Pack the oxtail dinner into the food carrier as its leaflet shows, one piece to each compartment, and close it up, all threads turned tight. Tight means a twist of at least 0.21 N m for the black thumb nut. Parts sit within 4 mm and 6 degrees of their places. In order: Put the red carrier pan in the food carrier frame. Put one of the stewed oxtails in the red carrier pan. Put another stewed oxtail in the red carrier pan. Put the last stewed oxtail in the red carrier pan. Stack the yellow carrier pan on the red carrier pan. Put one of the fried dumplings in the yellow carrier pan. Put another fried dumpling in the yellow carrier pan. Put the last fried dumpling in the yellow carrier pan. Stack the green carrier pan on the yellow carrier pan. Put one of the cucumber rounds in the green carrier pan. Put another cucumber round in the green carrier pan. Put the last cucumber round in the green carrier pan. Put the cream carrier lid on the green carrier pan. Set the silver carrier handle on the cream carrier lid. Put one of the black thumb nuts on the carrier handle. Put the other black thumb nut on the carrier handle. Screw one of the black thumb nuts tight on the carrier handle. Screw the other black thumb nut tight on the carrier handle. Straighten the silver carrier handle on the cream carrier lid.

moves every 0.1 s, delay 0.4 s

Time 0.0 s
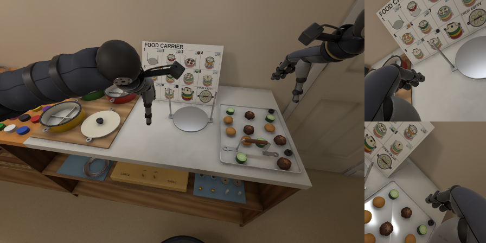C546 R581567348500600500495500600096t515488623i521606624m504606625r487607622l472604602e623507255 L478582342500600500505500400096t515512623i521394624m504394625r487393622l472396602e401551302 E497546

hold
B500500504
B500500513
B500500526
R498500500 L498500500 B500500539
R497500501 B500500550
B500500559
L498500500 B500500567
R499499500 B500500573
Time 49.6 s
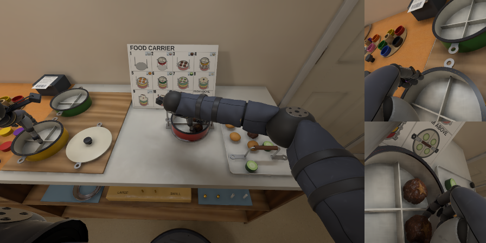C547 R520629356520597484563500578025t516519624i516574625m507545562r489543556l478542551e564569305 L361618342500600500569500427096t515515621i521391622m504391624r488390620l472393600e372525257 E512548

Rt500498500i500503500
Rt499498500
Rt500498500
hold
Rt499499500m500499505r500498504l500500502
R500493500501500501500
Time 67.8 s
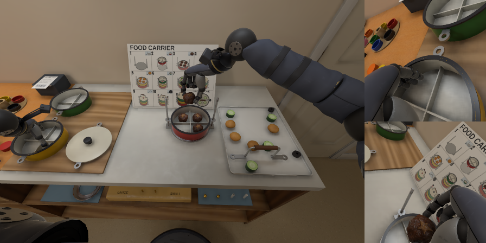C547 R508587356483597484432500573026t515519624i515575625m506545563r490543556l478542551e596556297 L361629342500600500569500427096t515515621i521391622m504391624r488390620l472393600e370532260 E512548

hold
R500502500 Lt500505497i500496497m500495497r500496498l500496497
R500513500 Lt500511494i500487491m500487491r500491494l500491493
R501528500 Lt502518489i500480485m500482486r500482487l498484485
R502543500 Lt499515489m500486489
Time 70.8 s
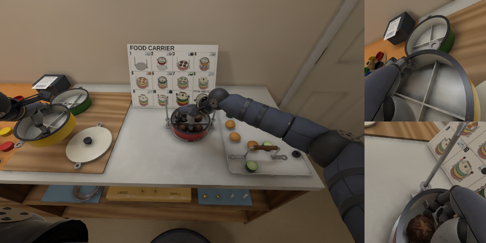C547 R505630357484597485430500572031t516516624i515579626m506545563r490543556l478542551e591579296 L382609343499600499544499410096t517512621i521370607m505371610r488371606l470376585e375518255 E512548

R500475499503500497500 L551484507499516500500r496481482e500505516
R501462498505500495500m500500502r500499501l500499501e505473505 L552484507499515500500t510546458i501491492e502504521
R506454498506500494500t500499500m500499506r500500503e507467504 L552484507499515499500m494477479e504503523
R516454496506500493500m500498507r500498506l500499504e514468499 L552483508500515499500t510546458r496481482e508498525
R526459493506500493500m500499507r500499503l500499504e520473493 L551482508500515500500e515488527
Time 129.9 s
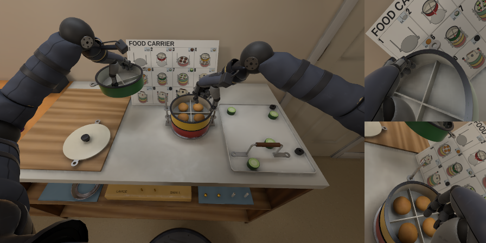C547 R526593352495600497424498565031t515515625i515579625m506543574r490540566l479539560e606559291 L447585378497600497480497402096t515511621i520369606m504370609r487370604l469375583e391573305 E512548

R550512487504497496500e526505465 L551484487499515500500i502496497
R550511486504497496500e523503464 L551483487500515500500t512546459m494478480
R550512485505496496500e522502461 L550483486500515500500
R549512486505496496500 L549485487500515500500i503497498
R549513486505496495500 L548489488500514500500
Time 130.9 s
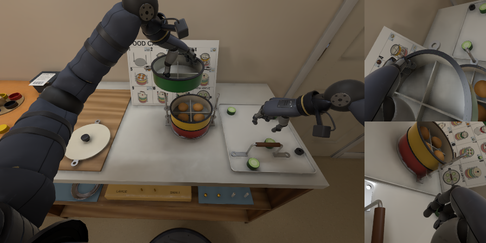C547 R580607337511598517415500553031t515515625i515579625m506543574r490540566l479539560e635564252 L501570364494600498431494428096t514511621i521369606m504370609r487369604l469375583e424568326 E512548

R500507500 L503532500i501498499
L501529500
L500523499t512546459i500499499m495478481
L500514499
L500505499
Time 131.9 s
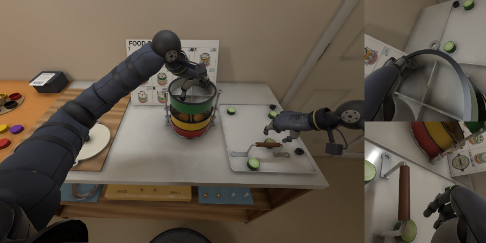C547 R591617334511598518415500553031t515515625i515579625m506543574r490540566l479539560e638566243 L512591361494600497430494429096t514511621i522369606m504370609r487369605l469375583e430579325 E512548

R499499499
Li500501500
hold
Lm496478481
Lr498480479
hold
L500501500t511546459
L499502500501500499500
L499503500
L499502500500500499500t511546459
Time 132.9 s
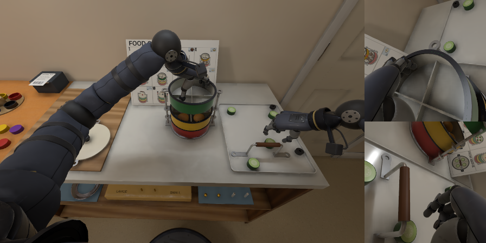C547 R591617334511598518415500553031t515515625i515579625m506543574r490540566l479539560e638566243 L512591361494600497430494429096t514511621i521370607m504370609r487370605l469375583e430579325 E512548

L500502500
L500503500r498479479
L500504499t511546459
L500504499
L500504500
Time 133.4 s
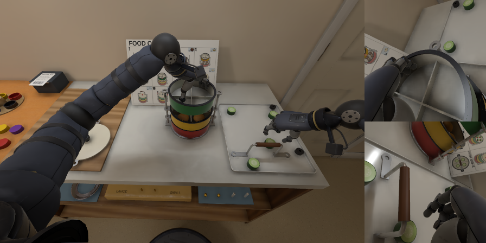C547 R591617334511598518415500553031t515515625i515579625m506543574r490540566l479539560e638566243 L512593361495600498429495429096t514511621i521370607m504370609r487370604l469375583e429580324 E512548

L500503500t511546459r499479479
hold
L500500499
Lt511546459
hold
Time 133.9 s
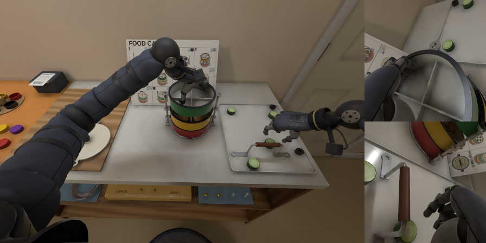C547 R591617334511598518415500553031t515515625i515579625m506543574r490540566l479539560e638566243 L512595361495600497429495429096t514511621i521370607m504370609r487370604l469375583e428582323 E512548

R499500500t500499499i500501500 L500499500
R499506500 L500505500500499499500t511546459
R500513500t500499500 L500512500499499498500m495478481r498479480
R500518500 L499513500
R500520499 L499511500
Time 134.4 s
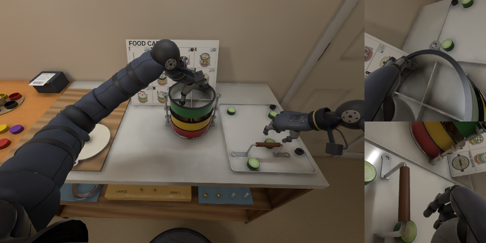C547 R591617334511598518415500553031t515515625i515579625m506543574r490540566l479539560e638566243 L512596361495600497429495429096t514511621i521370607m504370609r488370604l469375583e428582323 E512548

R500517499 L500506499
R501512499
R500506500501500500500
Lt511546459
Lr498479479
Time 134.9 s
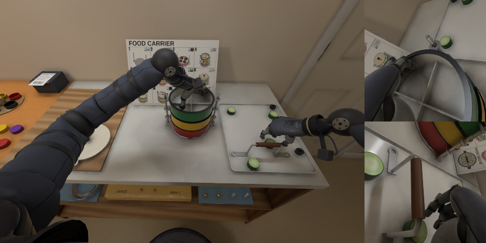C547 R591625334511598517415500553032t515514625i515579625m506543574r490540566l479539560e638569243 L512602361497600496430495429096t514511621i521370607m504370609r488369605l469375583e427585322 E512548

hold
Rt500504500i500497500 L500499500t508538475i500503503m497488493r499489492l501503503
Rt500511500i500489500 L504499504t503520492i500512510m499507507r500507507l503510511
Rt501505500i501496500r500500499 L507499507t501512497m500510509r500511509e506495504
Rt500501500i500499500r499500500e500496502 L506501506t500507498i500512509m500511509r500512509l501508508
Rt500502500i500497500 L504502504t501502499i500511507m500511507r500513508l500510508
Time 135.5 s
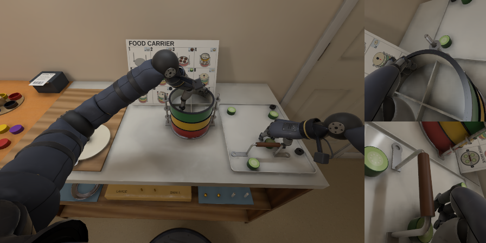C547 R590628334511598518415500553032t515514625i515579625m506543574r490540566l479539560e637570243 L512602361497600496430495429096t514511621i521370607m504370609r488369605l469375583e427586322 E512548

Rt501508499i501491499m500500498r500500499l500500499 Lt500498501i500505504m500506504r500506504l500506505
Rt501514497i502486497m500500497r500500497l500500497 L501503501t500496502i500505503m500505503r500505503
Rt501514497i502486497m500500497l501500497 L500494500t500495502i500503501m500503501l500506505
Rt501515497i501485497m500500497r500500497 L500481500t500482504i499513504m500509502
Rm500500497r500500497l501501497 L500463500t501464504i499522505m500513502
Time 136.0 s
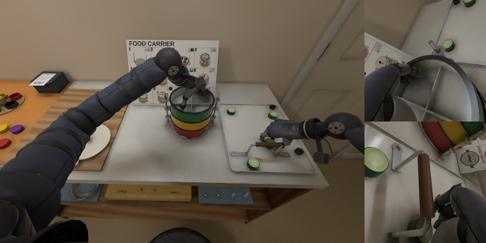C547 R591628335511598519415500553023t515520625i515573625m507543574r490540566l479539560e638569244 L514601364498600498430497429096t515520619i521386619m504385621r488385617l472385594e429584323 E512548

R501499500m500500497 L499452499t501473503i500516504m500509501r500501500
R500489500m500500497r500500497l500500498 L491454497500504500500t500515497i501490497m500493499
R497476502500501500500m500500497r500501497l500500498 L481464496500509500500
R483467508500502500500 L465483493500513499500
R469464516500503500500i502487497m500500497r500501498l500501498 L453500489500516499500t500508498
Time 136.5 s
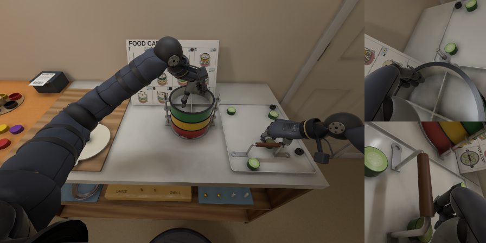C547 R591628334511598518415500553019t515523624i515570625m507543569r490540562l479539556e638569243 L514592363497600497430496429085t515500624i520402625m504397625r488389620l472392600e431580325 E512548

R461466520500504499500 L447510488499517499500
R460467521500504499500t501514497m500501498r500501498 L448511489499517500500
R460468521500504500500 L449511488500517500500
R461468521500504500500m500501499r499501499l500501499e482487538 L450511488500518499500
R461468521500504500500e479485538 L449511488500518499500
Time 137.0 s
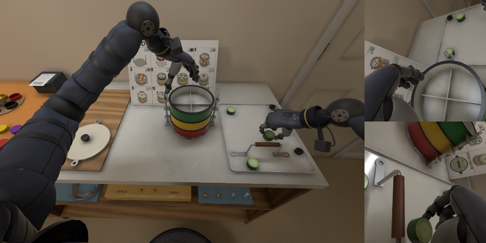C547 R584615338511598518416499555019t515523624i515570625m507543565r490541558l479540553e636566248 L500578360498600498418497442096t515514621i521392622m504390624r488390620l472392600e421574324 E512548

R460468521500504500500e476485537 L448511488500517500500
R459469521500504500500e474483536 L448511488499517500500
R460468520501504500500 L449511488499517500500e472497472
R461468520501504500500 L449511488500517500500
R461468521501504500500 L448510488500517500500
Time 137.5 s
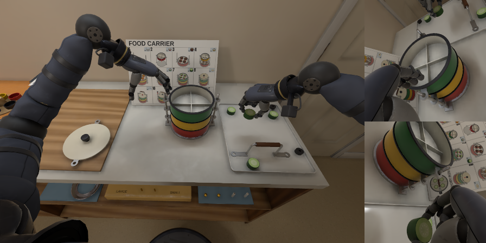C547 R563598350513598517421500561020t515523624i515570625m507545563r490542556l478541551e627561269 L473584354499600499404498472096t515515621i521392622m504390624r488390620l472392600e399579310 E512548

R460469520500504500500 L449511488499517500500
R460469521500504500500 L449511488499517500500
R460473522500504500500 L449511488500517500500
R461480521501504500500 L449511488500517500500
R472505514 L450513488500516500500
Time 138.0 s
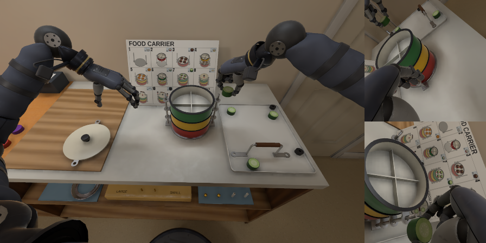C547 R541581361515598516426500567020t515523624i515570625m507545563r490542556l478541551e611551287 L445590348499600500400499504096t515515621i521392622m504390624r488390620l472392600e383577294 E512548

R487532506 L454518489500514500500
R498537502 L468529492499508501500
R502526501 L483539496499503501500
R501513500 L493535498
R499505499 L497524499
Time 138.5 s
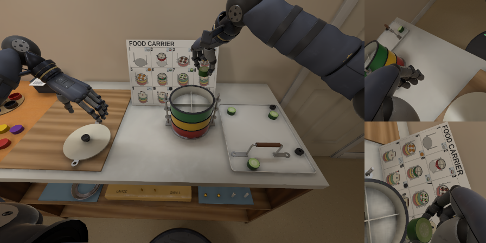C547 R522571372516598515431501572020t515523624i515570625m507545563r490542556l478541551e591544299 L418596342501600500406500534096t515515621i521392622m504390624r488390620l472392600e376571283 E512548

L499512500e499498498
L501504500
L501500500
hold
Ll500499499
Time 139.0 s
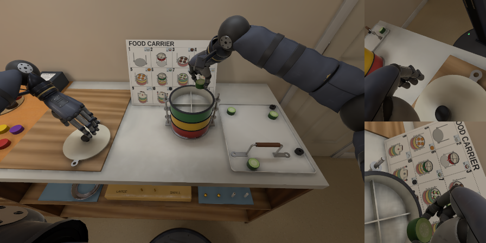C547 R520583372516598515430500572020t515523624i515570625m507545563r490542556l478541551e592550299 L407612339500600499409501542096t515515621i521392622m504390624r488390620l472392600e373570277 E512548

Li500500501r500501501
Lt500499501i501501501m500501500r499517502l500503502
Lt500498502i502502502m501502501r500551491l502533506
Lm502503501r502565462l506561489
Li501502501r503545450l506559461
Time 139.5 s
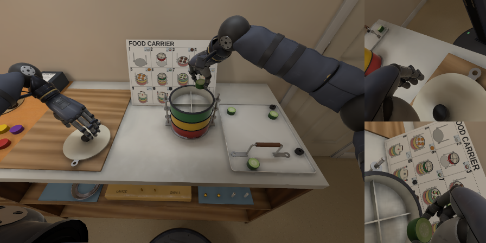C547 R520583372516598515430500572020t515523624i515570625m507545563r490542556l478541551e592550299 L408613339500600500409500541096t515515621i521392622m504390624r488390620l472393600e373569277 E512548

Lr501517459l503531455
Lr501502482l502506474
Ll500499491
Lr500500498l500499497
Ll500499497
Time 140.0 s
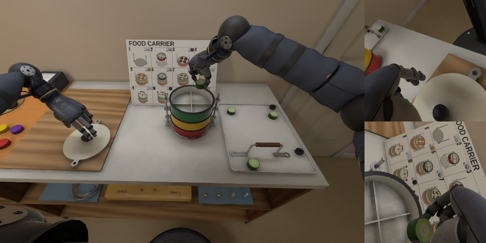C547 R520583372516598515430500572020t515523624i515570625m507545563r490542556l478541551e592550299 L408613339500600500409500541096t515513622i523393624m506393625r489458586l477455589e373569277 E512548

Ll501500498
hold
hold
hold
hold
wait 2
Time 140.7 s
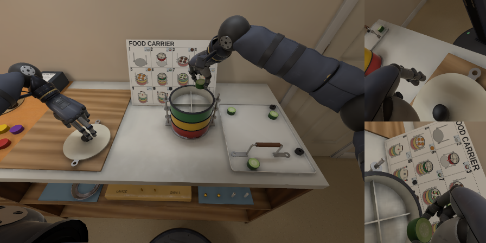C547 R520583372516598515430500572020t515523624i515570625m507545563r490542556l478541551e592550299 L408613339500600500409500541096t515513623i523394624m506393625r490460567l479461560e373569277 E512548

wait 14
R500502500 Lt500498501i500502500m500502500
R500514500e501503500 Lt500485502i500512501m500510500
R500528500 Lt500483502i500515501m500513501
R501535501 Li500513500m500513500
R501536501 Lt500491499i500512500m500512500
R500528500 Lt500489500i500512500m500512500
R500519499 Lt500488500i500511500m500512500
R500509499 Lt500495500i500505500m500506500
Lt500498500i500503500m500505500
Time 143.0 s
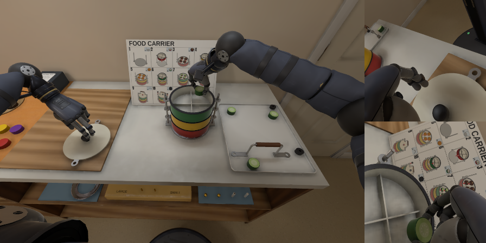C547 R520593373516598515430500572020t515523624i515570625m507545563r490542556l478541551e592555299 L408613339500600500409500541074t515497625i523410625m506406625r490460567l479461560e373569277 E512548

Lt500501500i500501500m500501500
R501500500 Lt500491499i500505500m500505499r500499498l500500499
Lt500498500i501500500m500502500r500499500l501500500
Lt500491499i500504500m500505500r500500499l500500499
Lt500502500i500498500m500499500r500500501l500500501
Lm500499500
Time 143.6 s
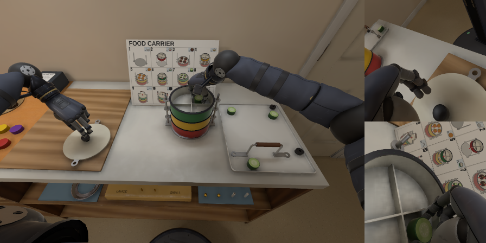C547 R520602372516598515430500572020t515523624i515570625m507545563r490542556l478541551e593560299 L408613339500600500409500541048t515485625i523423625m506422625r490460567l479461560e373569277 E512548

R501501500
hold
hold
R500500500
Rt501507499i501493499
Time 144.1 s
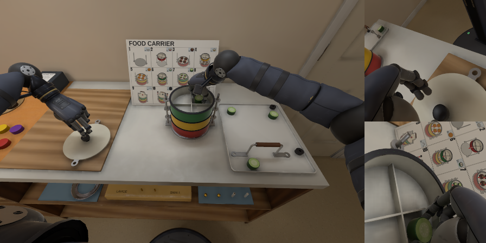C547 R521602372516598515430500572020t515523624i515570625m507545563r490542556l478541551e593560299 L408613339500600500409500541041t515481624i524425625m506424625r490460566l479461560e373569277 E512548

Rt501500500i500499500
Rt500498500i500502500
Rt500498500i500503500
Rt500497500i500503500
Rt500496500i500504500m500499503r500499502l500499501
Rm500499507r501497503l501497503
Rm500498507r500499506l501498505
Rm500500506r500500504
Rm500500505r500500503l500500502
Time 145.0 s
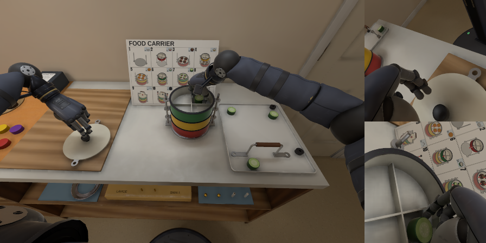C547 R521602373516598515430500572025t515519625i515574626m507545563r490542556l478541551e593560299 L408613339500600500409500541043t515482624i524424625m506424625r490460566l479461560e373569277 E512548

R501493500500502500500r500500502l500500502
R501482500500506500500r500500502
R506469501500510500500r500500502e500480501 Le500500500
R516460504500513500500r500500502l501500502e502474499
R530465507500515500500r500500502e509478495
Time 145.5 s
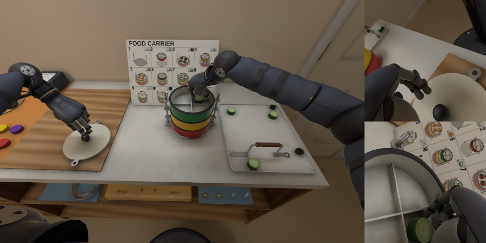C547 R521602373516598515431500572028t515517625i515576626m507543573r490540562l478539556e593560299 L408613339500600500409500541043t515482624i524424625m506424625r490460566l479461560e373569277 E512548

R542480509500516500500
R550494511500516500500l500500501
R552504513500516500500
R550512512500515500500
R547520511500515500500
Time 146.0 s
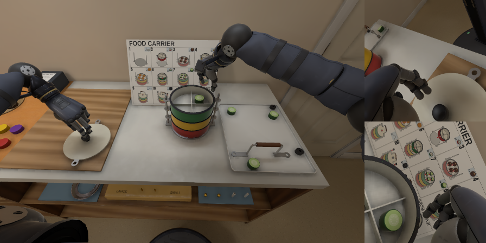C547 R530586375518598511448500586028t515516625i515577626m507543574r490540566l479539559e595550298 L408613339500600500409500541043t515482624i524424625m506424625r490460566l479461560e373569277 E512548

R539529509500511500500e513511492
R528540506e510514494
R517546504500501499500e507521494
R507549501e501524499
R501542500
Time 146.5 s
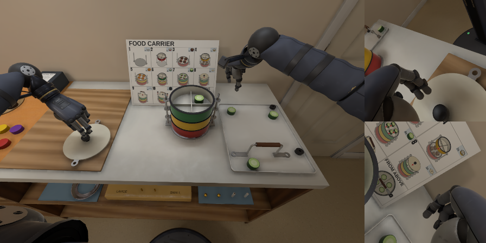C547 R557591380520598506475500597028t515516625i515577626m507543574r490540566l479539560e604552293 L408613339500600500409500541043t515482624i524424625m506424625r490460566l479461560e373569277 E512548

R500531499500500500500
R500515500
R500506500
hold
L500500500
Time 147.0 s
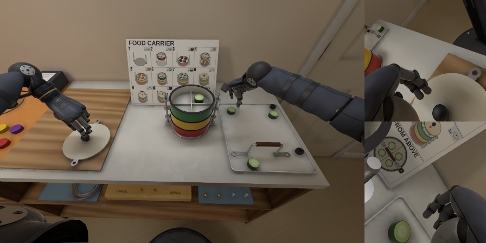C547 R563614382521598505477500597028t515516625i515577626m507543574r490540566l479539560e606562291 L408612339500600500409500541043t515482624i524424625m506424625r490460566l479461560e373569277 E512548

hold
R500504499t500497500i500503500
R500510499
R501516500t500498500
R501519500
R500519500
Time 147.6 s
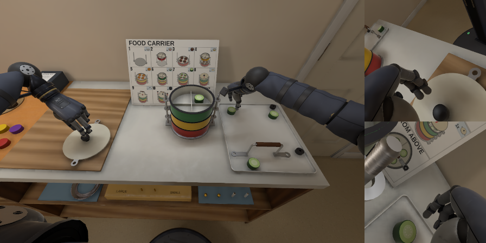C547 R563617382521598505477500597029t515516625i515577626m507543574r490540566l479539560e606564291 L408612339500600500409500541043t515482624i524424625m506424625r490460566l479461560e373569277 E512548

R499515500
R500509500
hold
hold
hold
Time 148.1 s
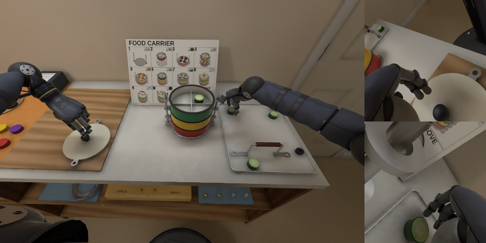C547 R563626382521598505477500597032t515514625i515579626m507543574r490540566l479539560e605569290 L408612339500600500409500541043t515482624i524424625m506424625r490460566l479461560e373569277 E512548

hold
Rt500505500i500496500
Rt500507500i500492500
Rt500506499i500495499l500500499
Rt500502500i500497500l501500500
Rt500504500i500496500
hold
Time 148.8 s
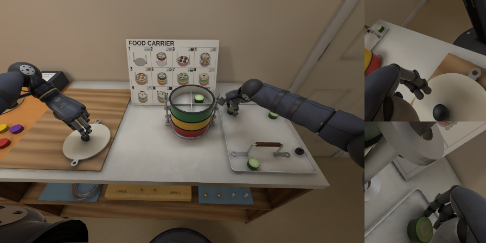C547 R563628382521598505477500597029t515516625i515577626m507543574r490540566l479539560e605570290 L408612339500600500409500541043t515482624i524424625m506424625r490460566l479461560e373569277 E512548

Rt500501500i500499500
Rt501505499i501494499r500500499l500500499
Rt501511498i502489498m500500497r500500497l500500498
Rt501514497i502485497l500500497
R500498500500501500500m500500497r500500497
R500488500500504500500t501515497i501485497m500500497r500500497l501500497
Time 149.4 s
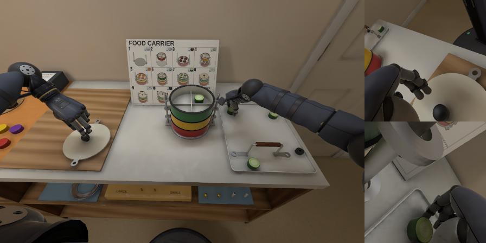C547 R563627382521598505477500597022t515521625i515572626m507543574r490540566l479539560e605570290 L408612339500600500409500541043t515482624i524424625m506424625r490460566l479461560e373569277 E512548

R500474500500508500500m500500497r500500497e499485503
R500461500500513500500m500500497r500500497l501501498e497479505
R499451500500516500500i502486496m500500497r500500497l500500498e494475507
R499447500500517500500e491474508
R499446500500518500500t500513497i501487497m500500497r500501498l500501498e488472509
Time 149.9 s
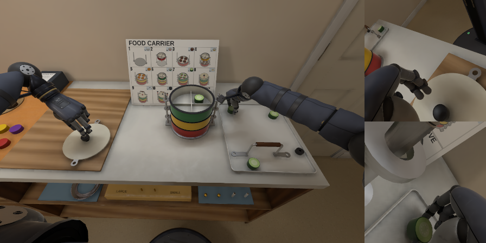C547 R563624382521598504481500598019t515522624i515570626m507543569r490540561l479539555e605569291 L407612339500600499409500541043t515482624i524424625m506424625r490460566l479461560e373569277 E512548

R496448499500518500500t500514497i501487497e483471511
R491450495499517499500e481471509
R479458488499517499500t501515497i502486497m500501499r499501499l500501499
R468469481500517499500
R460483476500517500500
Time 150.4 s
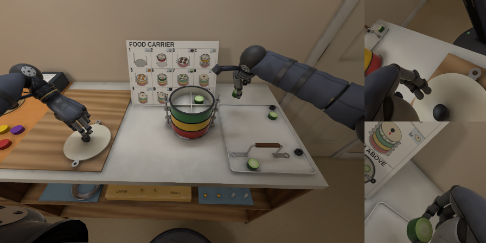C547 R562599381521598498512500599019t515522624i515570625m507543565r490541558l479540552e601557294 L408614339500600499409500541043t515482624i524424625m506424625r490460566l479461560e373570277 E512548

R456495473499518500500t501514497m500501499r500501499l500501499
R455502473499518500500e463492512
R454504474500517500500t501513497i502487497r500501499e463482508
R456504474500517500500t501512498e461477505
R460503475499516500500e461481503
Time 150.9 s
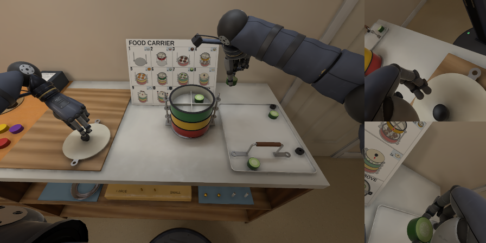C547 R548581372519598491543500590019t515523624i515570626m507544563r490542557l479541551e589544300 L408612339500600500409500541043t515482624i524424625m506424625r490460566l479461560e373569278 E512548

R470501481499512500500r500501500e469491502
R481501488499508500500
R491501494
hold
Rt501512497i501488497
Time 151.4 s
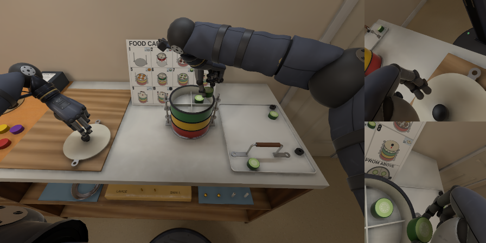C547 R524583359516598486568500573020t515522625i515570626m507545562r490543556l478542551e570537304 L408613339500600499409500541043t515482624i524424625m506424625r490460566l479461560e373569277 E512548

Ri501489497
R501502500
R501514500t501513497i502487497
R501527500t501514497i502486497
R501535500i502485497
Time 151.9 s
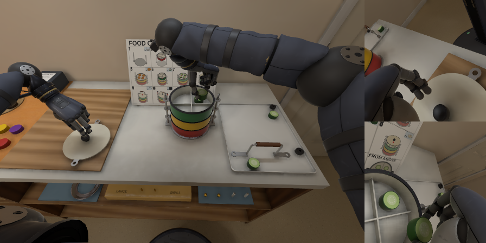C547 R520583356515598484572500570020t515522624i515570625m507545562r490543556l478542550e564536304 L408612339500600500409500541043t515482624i524424625m506424625r490460566l479461560e373569277 E512548

R500536500
R500529500
R500519500e500508501
R500509500e500501500
hold
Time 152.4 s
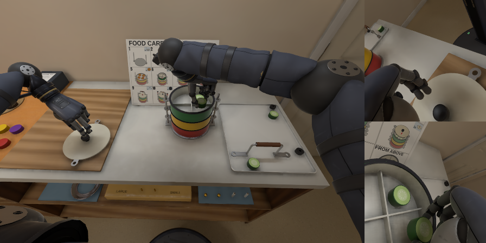C547 R521595356515598484572500570020t515523624i515570625m507545562r490543556l478542550e565542305 L408612339500600500409500541043t515482624i524424625m506424625r490460566l479461560e373569277 E512548

hold
hold
hold
Rt500507499i501493499
Rt499500500i500499500
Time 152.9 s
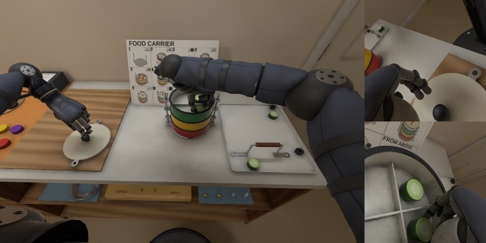C547 R521602356515598484572500570020t515523624i515570626m507545562r490543556l478542550e565547306 L408613339500600499409500541043t515482624i524424625m506424625r490460566l479461560e373569277 E512548

Rt500498500i500501500
Rt500498500i500502500
Rt500497500i500504500
Rt500496500i500505500m500499503r500499502l500499501
Rm500499506r500500504l501498505
Rt500499500r500499504l500499504
Rm500500506r500497504l501498504
Rm500500506r500498504l500499504
